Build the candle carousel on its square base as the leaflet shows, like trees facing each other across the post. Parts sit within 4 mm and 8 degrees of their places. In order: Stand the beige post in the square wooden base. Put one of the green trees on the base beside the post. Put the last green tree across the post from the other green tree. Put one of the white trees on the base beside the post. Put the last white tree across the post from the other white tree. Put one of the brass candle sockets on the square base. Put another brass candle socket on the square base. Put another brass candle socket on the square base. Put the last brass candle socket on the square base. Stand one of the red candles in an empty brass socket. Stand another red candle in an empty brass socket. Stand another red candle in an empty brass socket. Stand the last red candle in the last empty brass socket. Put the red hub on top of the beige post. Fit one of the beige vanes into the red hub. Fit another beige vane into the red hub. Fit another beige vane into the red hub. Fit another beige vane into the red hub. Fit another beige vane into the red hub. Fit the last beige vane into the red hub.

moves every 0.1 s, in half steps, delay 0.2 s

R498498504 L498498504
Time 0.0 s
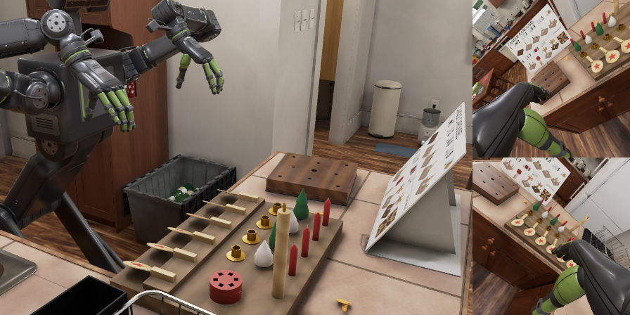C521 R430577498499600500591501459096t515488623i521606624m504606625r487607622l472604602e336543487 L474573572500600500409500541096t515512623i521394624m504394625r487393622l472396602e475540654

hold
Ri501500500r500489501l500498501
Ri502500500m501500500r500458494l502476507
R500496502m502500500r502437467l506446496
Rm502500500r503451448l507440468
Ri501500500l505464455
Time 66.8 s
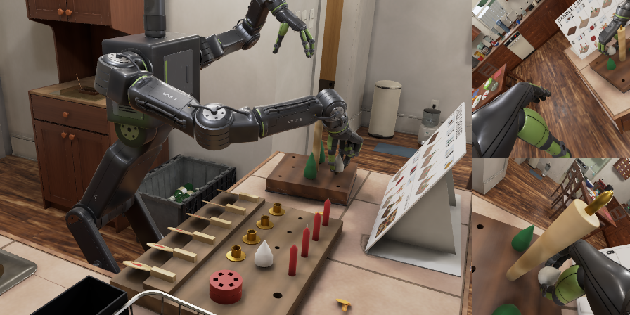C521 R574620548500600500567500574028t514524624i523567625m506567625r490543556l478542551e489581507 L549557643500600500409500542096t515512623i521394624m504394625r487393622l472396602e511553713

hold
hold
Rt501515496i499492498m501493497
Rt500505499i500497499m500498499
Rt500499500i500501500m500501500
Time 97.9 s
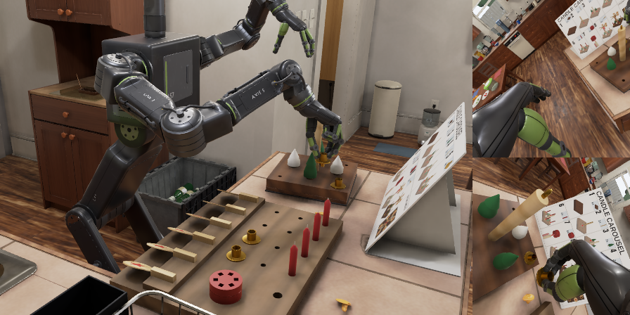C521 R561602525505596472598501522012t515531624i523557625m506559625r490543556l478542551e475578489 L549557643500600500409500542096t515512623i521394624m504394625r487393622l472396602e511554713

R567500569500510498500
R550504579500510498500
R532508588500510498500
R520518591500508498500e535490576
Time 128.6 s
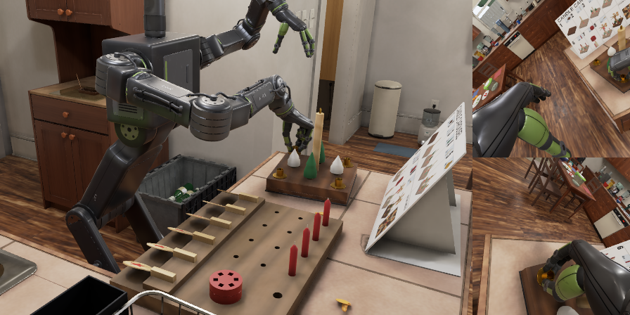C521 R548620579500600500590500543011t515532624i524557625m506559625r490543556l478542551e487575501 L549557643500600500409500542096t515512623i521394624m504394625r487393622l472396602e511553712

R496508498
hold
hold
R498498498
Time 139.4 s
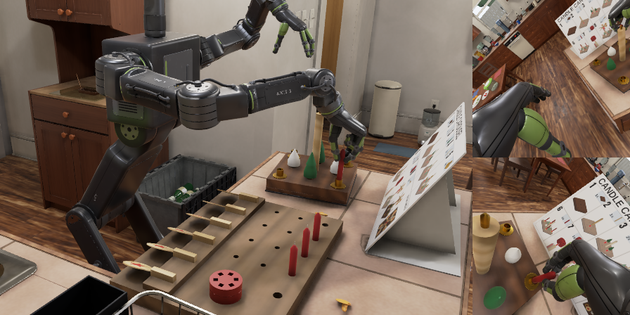C521 R572606527495600499598505518006t515532624i524554625m506553625r490542556l478541551e481565493 L549557643500600500409500542096t515512623i521394624m504394625r487393622l472396602e511553713

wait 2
R496504500
R496510498
R498514498
R498512498
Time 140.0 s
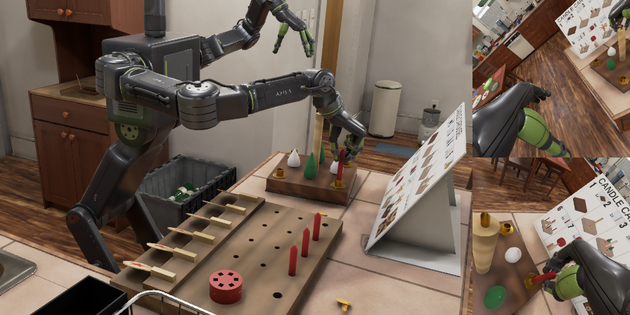C521 R572607527495600499598505518006t515532624i524554626m506553625r490543556l478541551e481565493 L549557643500600500409500542096t515512623i521394624m504394625r487393622l472396602e511553713

R498506500
hold
hold
R496498498
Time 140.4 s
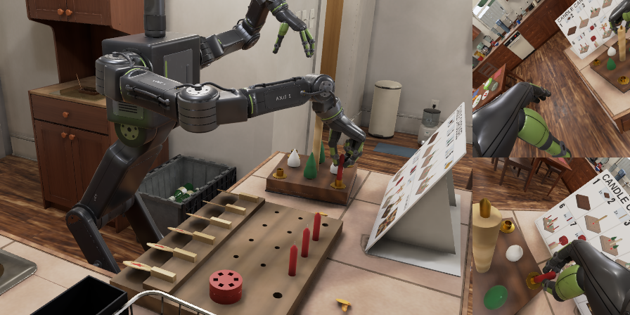C521 R572609527495600499598505518006t515532624i524554626m506553625r490543556l478541551e481566493 L549557643500600500409500542096t515512623i521394624m504394625r487393622l472396602e511553713

Rt500506498i499497498m500497498
Rt500502500i500499500m500499500
Rt500499500i500501500m500501500
Rt500497500i500503500m500503500
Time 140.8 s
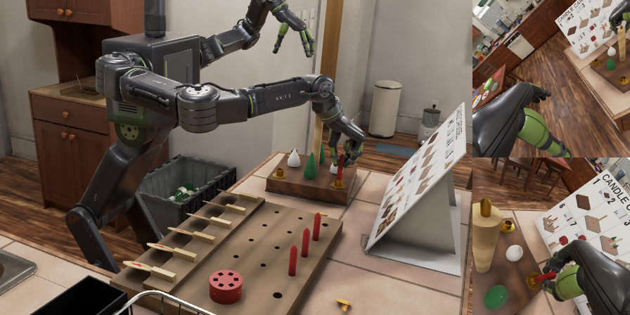C521 R572609527495600499598505518006t515532624i523554625m506553625r490543556l478541551e481567492 L549557643500600500409500542096t515512623i521394624m504394625r487393622l472396602e511553713

R498500500t500495500i500505500m500505500
Rt500487500i500517500m500519500r500499502l500499504
Rt500491500i500515500m500516500r500498506l500499503
Rt500497500i500509500m500510500r500499504l501498506
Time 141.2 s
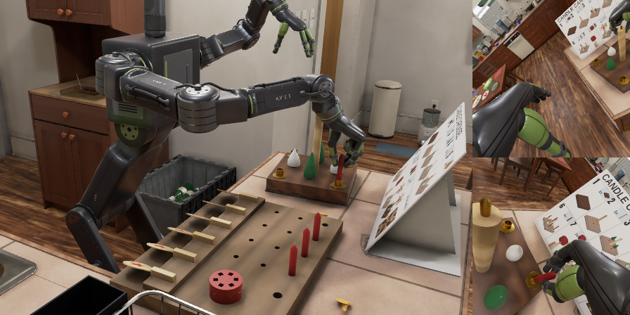C521 R572610527495600499598505518013t515529624i524557625m506556625r490543556l478541551e481567493 L549557643500600500409500542096t515512623i521394624m504394625r487393622l472396602e511553713

Rl501500503
Rr500500502l500500503
R496494498l500500502
R496480498r500500502
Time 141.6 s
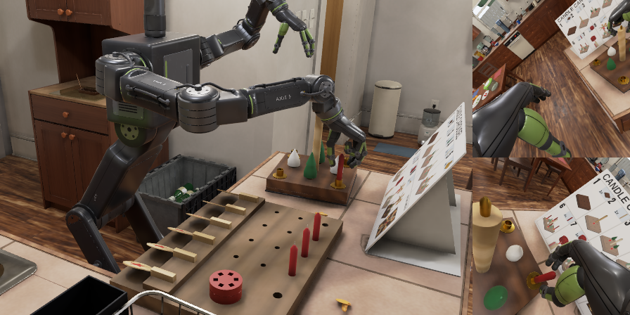C521 R572610527495600499598505518035t515522624i524571626m506571626r490541561l479540556e481567493 L549557643500600500409500542096t515512623i521394624m504394625r487393622l472396602e511553713

R496462498r500500502l501500501
R496450498r500500502l501500501
R494446494
R491448483500502500500r500499501
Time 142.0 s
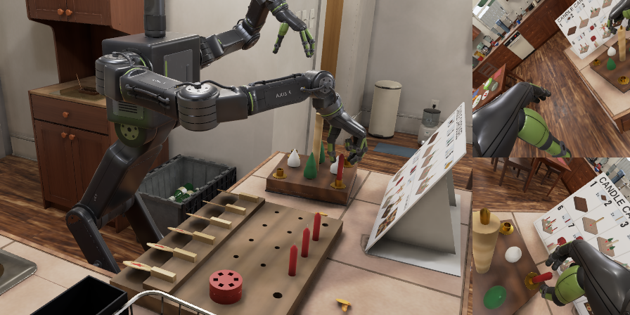C521 R572606527495600499598505518034t515522624i524571626m506571626r490541564l478540558e481565492 L549557643500600500409500542096t515512623i521394624m504394625r487393622l472396602e511553713

R484456467500504500500r500499501
R472466446500506498500e474480474
R465476428500508498500r500500501
R458488415502510498500
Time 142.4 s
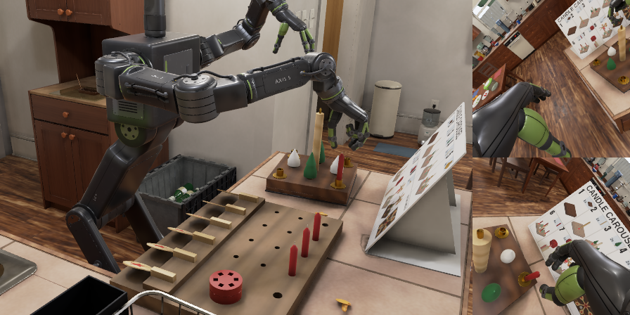C521 R570595524495600499599505516034t515522624i524571626m506571626r490540565l479540559e479560491 L549557643500600500409500542096t515512623i521394624m504394625r487393622l472396602e511553713

R455498409502512498500
R455504405500512498500
R453510405500512498500
R453514405500512498500e446508468
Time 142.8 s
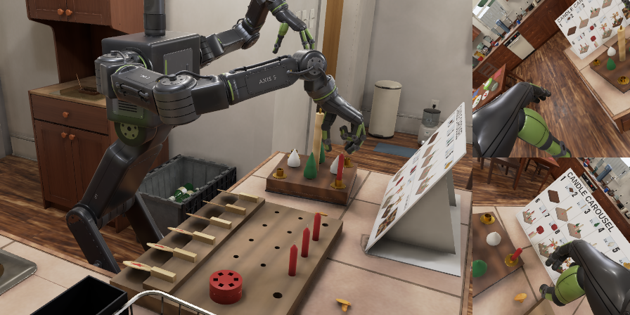C521 R563593506497600500600503509034t515522624i524571626m506571626r490540566l479540559e469560482 L549557642500600500409500542096t515512623i521394624m504394625r487393622l472396602e511553713

R455518407500510498500e448506474
R455524409500510498500
R458528411500512498500
R462534422500510498500
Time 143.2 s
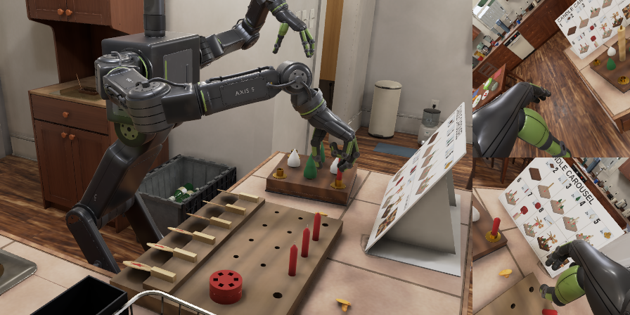C521 R554596485498600500600502500034t515522624i524571626m506571626r490540566l479540559e457562475 L549557643500600500409500542096t515512623i521394624m504394625r487393622l472396602e511553713

R470538438500508498500
R479538461
R489532481498502500500
R496518494
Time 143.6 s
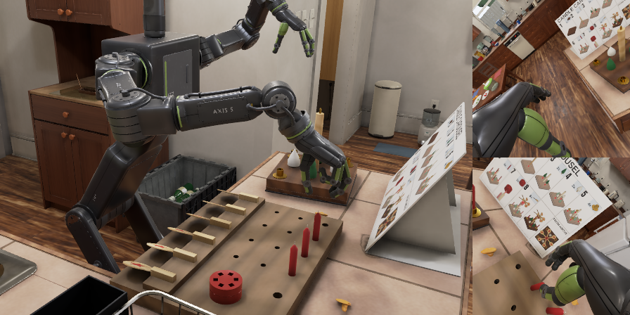C521 R547604468500600501600500493034t515522624i524571626m506571626r490540566l479540559e448566471 L549557642500600500409500542096t515512623i521394624m504394625r487393622l472396602e511553713

hold
hold
hold
R496510500t500505500i500494500m500495500
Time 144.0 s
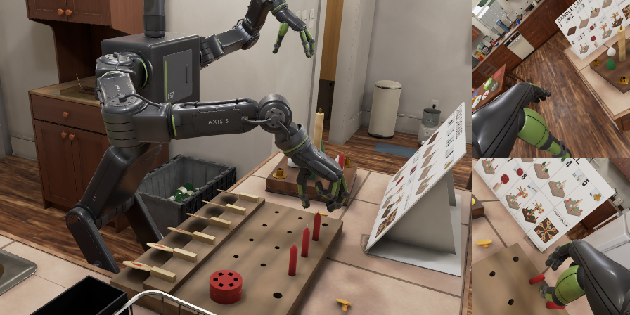C521 R546608465500600500600500492034t515522624i524571626m506571626r490540566l479540559e446568471 L549557642500600500409500542096t515512623i521394624m504394625r487393622l472396602e511553713

R496526500
R498536500t500505500i500493500m500494500
R498540500t500504500i500493500m500494500
R498534500t500504500i500493500m500494500
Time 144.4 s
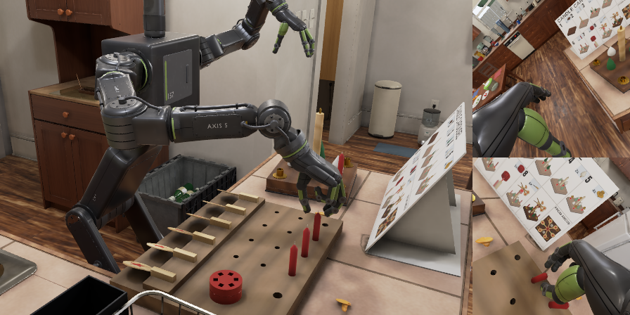C521 R546612465500600500600500492025t515526624i524566626m506567626r490540566l479540559e446569471 L549557642500600500409500542096t515512623i521394624m504394625r487393622l472396602e511553713

R498524500t500504500i500493499m500494499e500502500
R498510500t500504500i500493499m500494499e500498500
Rt500504500i500494500m500495500
Rt500504500i500495500m500496500
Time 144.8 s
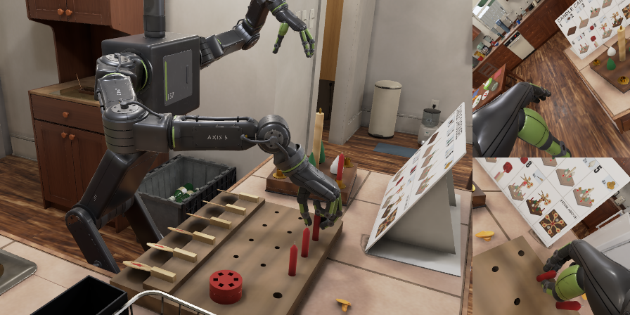C521 R546619465500600500600500492012t515531624i524557625m506559625r490540566l479540559e446571471 L549557642500600500409500542096t515512623i521394624m504394625r487393622l472396602e511554713

Rt500501500i500499500m501500500
Rt501506498i499498498m500498498r500500499
Rt501512496i498496498m500495497r500500497l500500498
Rt501514495i498494497m499493497
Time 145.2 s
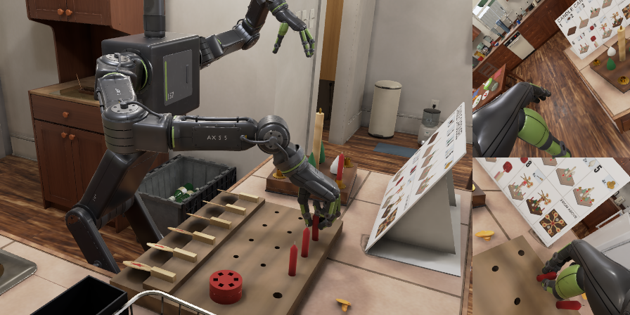C521 R546619465500600500600500492008t515533625i524554626m506557625r490540566l479540559e446571471 L549557642500600500409500542096t515512623i521394624m504394625r487393622l472396602e511553713

Rr500500497l501500497
Ri499493497r500500497
Rm500493497l501501498
Rr500500497l500500498
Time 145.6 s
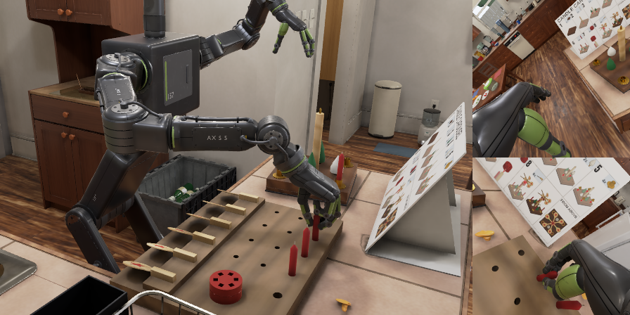C521 R546619465500600500600500492005t515535624i524553625m506557625r490540563l479540556e446571471 L549557642500600500409500542096t515512623i521394624m504394625r487393622l472396602e511554713

hold
R498496500i498495498r500501497l500500498
R498486500
R498474502r500501498l500501498
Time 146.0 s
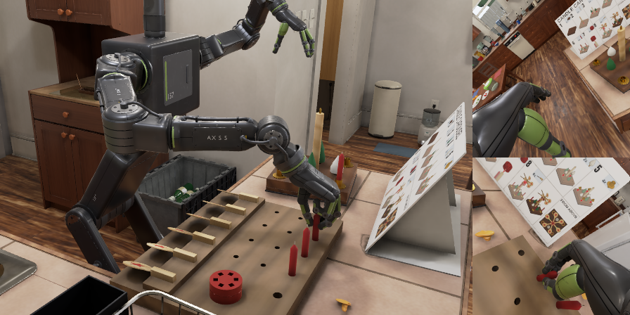C521 R546619465500600500600500492004t515535624i524552625m506557625r490540560l479540554e446571471 L549557642500600500409500542096t515512623i521394624m504394625r487393622l472396602e511553713

R498468502
R498468500
R498460502r500501499l500501499
R498450506
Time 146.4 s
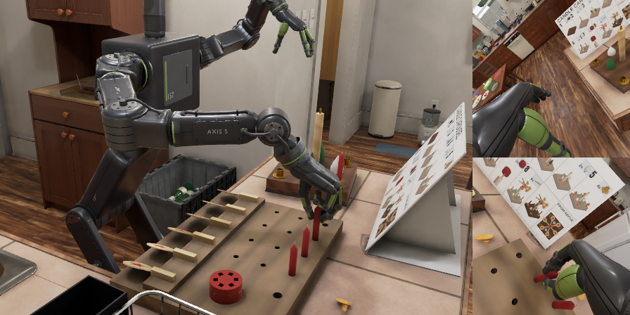C521 R546614465500600500600500492005t515535624i524553625m506557625r490541557l478541552e446570471 L549557642500600500409500542096t515512623i521394624m504394625r487393622l472396602e511553713

R503436516
R510422527m500492496r499501499
R517420547
R525426564e535462512
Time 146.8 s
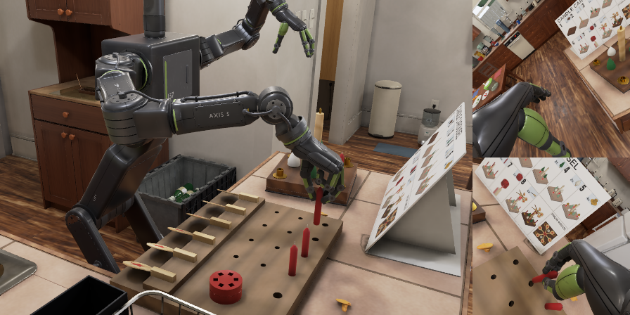C521 R546603467500600500600500492005t515535624i524553625m506557625r490542556l478542551e447566471 L549557642500600500409500542096t515512623i521394624m504394625r487393622l472396602e511554713

R532436578
R536448588498500502500
R539462595
R539468597
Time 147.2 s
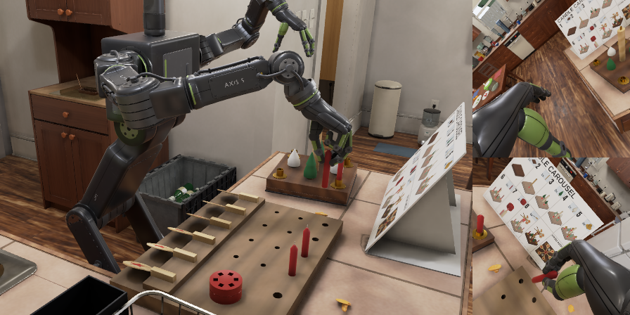C521 R552588482500600500600500492005t515535624i524553625m507557625r489543556l478542551e454559473 L549557642500600500409500542096t515512623i521394624m504394625r487393622l472396602e511553713

R539476599498500500500e555480534
R539482599e559478540
R539488599e561480546
R539490599500500500500
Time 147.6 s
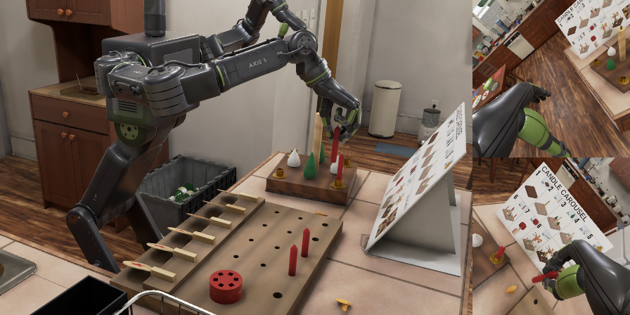C521 R561582504499600498600501492005t515535624i524553625m507557625r489543556l478542551e466554480 L549557643500600500409500542096t515512623i521394624m504394625r487393622l472396602e511553713

R539494599498500502500
R539498599
R539502597
R539506597
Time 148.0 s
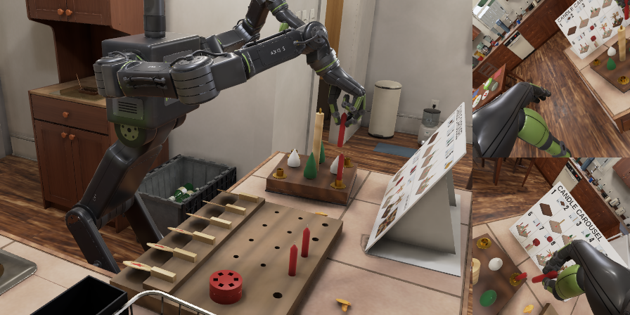C521 R570581526497600497600502492005t515535624i524553625m507557625r489543556l478542551e479551492 L549557643500600500409500542096t515512623i521394624m504394625r487393622l472396602e511554713

R537514598498500500500e552494577
R537522596e548496581
R534532588
R530544578498500500500
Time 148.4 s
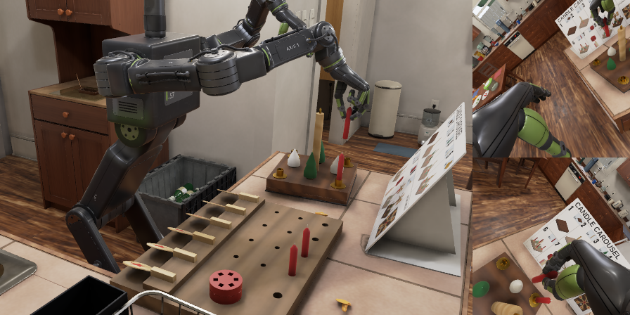C521 R578583548497600496600503492005t515535624i524553625m507557625r489543556l478542551e491550507 L549557643500600500409500542096t515512623i521394624m504394625r487393622l472396602e511553713

R522554559
R513558539i499496499m499491496
R505552520
R500542506
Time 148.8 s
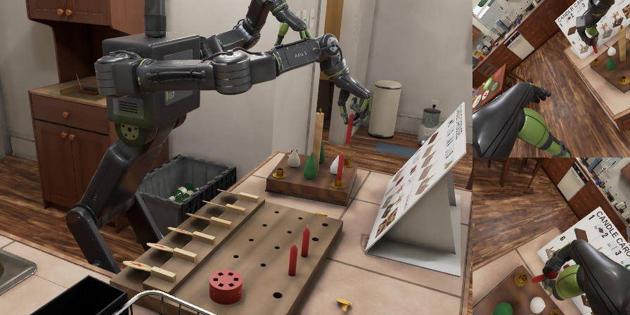C521 R584594563496600495600503492005t515535624i524553625m507557625r489543556l478542551e498553523 L549557643500600500409500542096t515512623i521394624m504394625r487393622l472396602e511553712

R498522500
R496506500
hold
hold
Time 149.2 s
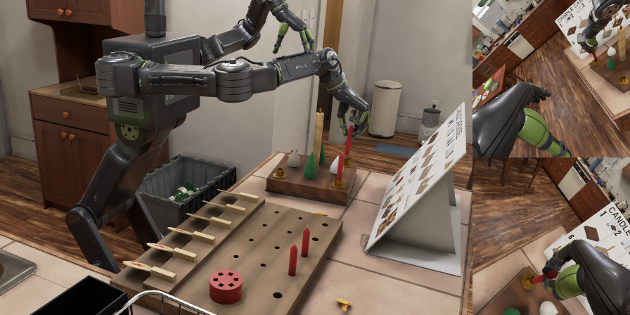C521 R585601565497600495600503492005t515535624i524553625m506556625r489543556l478542551e499558525 L549557642500600500409500542096t515512623i521394624m504394625r487393622l472396602e511553712

R498500498
R500504498500500498500
R500508500
R498508500
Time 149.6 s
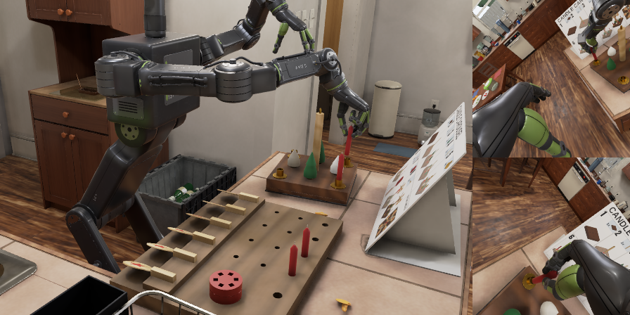C521 R585602565497600495600503492005t515535624i524553625m506556625r489543556l478542551e499558525 L549557643500600500409500542096t515512623i521394624m504394625r487393622l472396602e511553712

R498508498
R498508496
R498506496
R498504498
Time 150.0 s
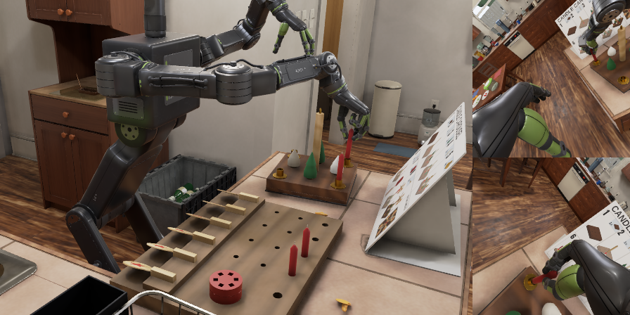C521 R586604565497600495600502492005t515535624i524553625m506556625r489543556l478542551e499560525 L549557643500600500409500542096t515512623i521394624m504394625r487393622l472396602e511553712

hold
hold
hold
R496504498
R496510498
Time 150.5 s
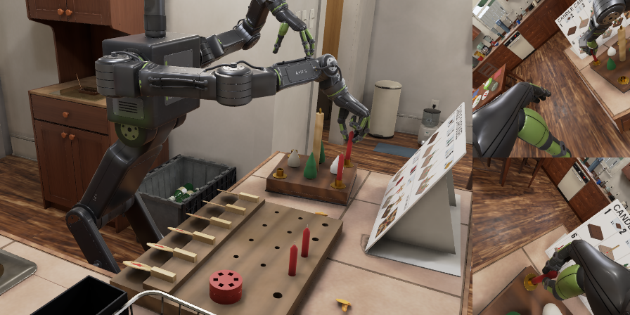C521 R586606565497600495600502492005t515535624i524553625m506556625r489543556l478542551e499561525 L549557643500600500409500542096t515512623i521394624m504394625r487393622l472396602e511553712

R496514498e498502502
R496512500
hold
R496500498
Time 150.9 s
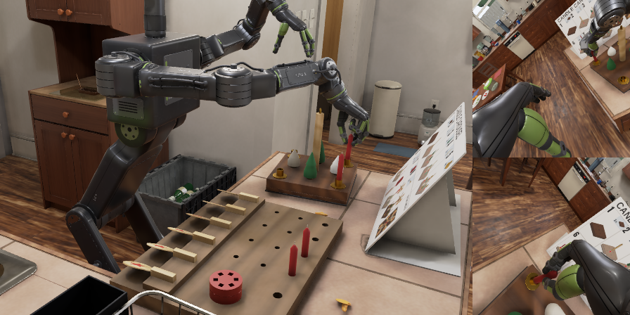C521 R586608565497600495600502492005t515535624i524553625m506556625r489543556l478542551e499561525 L549557643500600500409500542096t515512623i521394624m504394625r487393622l472396602e511553712

hold
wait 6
Rt500506499i499498500m499495498
R496498498t500501500i500499500m500499500
Rt500498500i500502500m500502500
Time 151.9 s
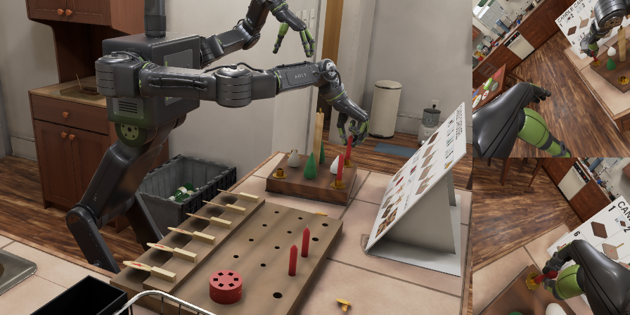C521 R586609565497600495600502492005t515535624i524553625m506556625r489543556l478542551e499561525 L549557643500600500409500542096t515512623i521394624m504394625r487393622l472396602e511553712

Rt500496500i500505500m501504500
Rt500490500i502516500m500512500r500499502l500499501
Rt500487500i500518500m500514500r501497503l500500503
Rt500493500i499512500m500509500r500498506l500499503
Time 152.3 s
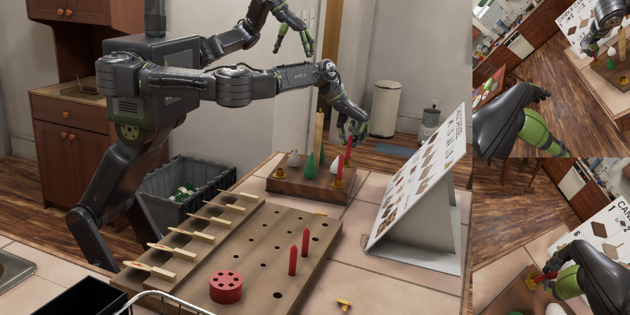C521 R586609565497600495600502492010t515532624i524555625m506559625r489543556l478542551e499561525 L549557643500600500409500542096t515512623i521394624m504394625r487393622l472396602e511553712

Rt500498500i499504500r500499504l501498506
Rr500500503
Rr500500502l500500503
R496488498r500500502l500500502
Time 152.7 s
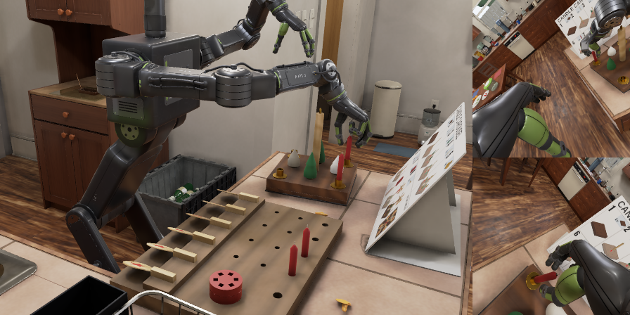C521 R586609565497600495600502492034t515522624i524571626m507571625r490540561l478540555e499561525 L549557643500600500409500542096t515512623i521394624m504394625r487393622l472396602e511553712

R496470498r500500502
R496454498r500500502
R496448496r500500502
R491450485l501500500
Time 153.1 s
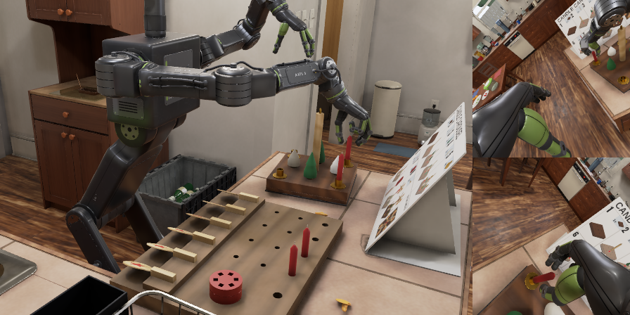C521 R586606565497600495600502492034t515522624i524571626m507571625r490540564l478539559e499560524 L549557643500600500409500542096t515512623i521394624m504394625r487393622l472396602e511553712

R481456465502500500500
R472464442
R462470420e465484428
R455478405
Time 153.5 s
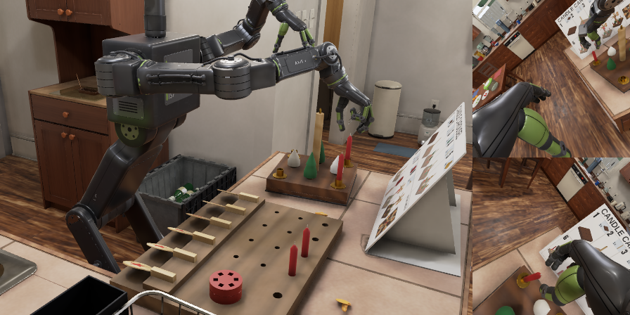C521 R584596562498600495600502492034t515522624i524571626m507571625r490540566l479539559e498556521 L549557643500600500409500542096t515512623i521394624m504394625r487393622l472396602e511553712

R453486399502500500500
R451494401
R451498399
R453500399500500498500e441510434
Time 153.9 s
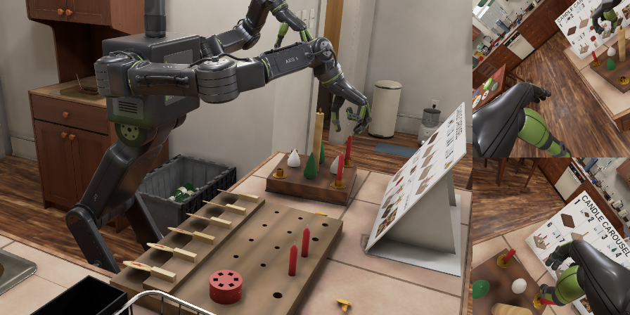C521 R576592542498600496600502492034t515522624i524571626m507571625r490540566l479539559e489554503 L549557642500600500409500542096t515512623i521394624m504394625r487393622l472396602e511553712

R453502399502500498500e440506440
R453504399e438510446
R451506397e438512452
R453506399e437510458
